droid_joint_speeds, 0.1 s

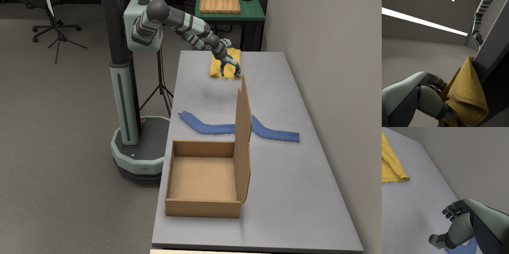R joints 158 47 10 119 26 1 -44, 490 -304 920, 0 0 -100, 99 17 0, 50, tips 12 8 104, 18 70 105, 3 70 105, -11 71 102. L joints 30 38 119 39 -65 -77 -73, 515 261 781, 47 -82 -31, -16 26 -95, 43, tips 13 -12 105, 17 -67 105, 4 -67 105, -10 -68 102. Torso joints 651. Base. Camera 351 -1695 1702, -3 78 -63, 100 3 0

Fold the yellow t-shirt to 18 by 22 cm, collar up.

[0.00, 0.00, 0.00, 0.00, 0.00, 0.00, 0.00, 0.38, 0.000, 0.000, 0.000, 0.000, 0.000, 0.000, 0.000, 0.000, 0.000, 0.000, 0.000, 0.000, 0.00, 0.00, 0.00, 0.00, 0.00, 0.00, 0.00, 0.55, 0.001, -0.023, 0.001, 0.000, 0.031, 0.000, 0.000, 0.028, 0.001, 0.000, 0.023, 0.001, 0.000, 0.000, 0.000, 0.00]
